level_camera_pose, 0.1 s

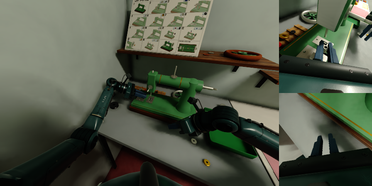R 159 391 266, -46 78 42, 84 23 49, 18. L 30 360 465, 93 37 -2, -2 0 -100, 12. Base. Head 4 36. Camera 1253, 0 59 81, 100 0 0
R540598317454578542584523549018 L507590366593537498498500400012 B500500500 E500500

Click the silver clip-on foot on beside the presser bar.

L510592367593538499499500400000
